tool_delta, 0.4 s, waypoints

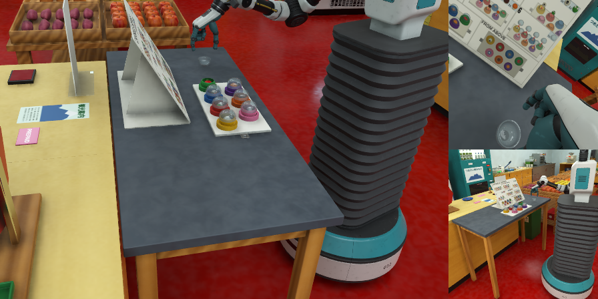R -47 568 1577, 3 100 -8, -95 0 -31, 47, tips 15 4 124, 15 88 126, 6 44 74, -10 41 66, -21 39 59. Base. Camera 1463, 3 55 84, 100 -5 0

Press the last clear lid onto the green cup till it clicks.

R498498500500535500480t501511500i501491500m500499500r500500500l500500500 B500500500
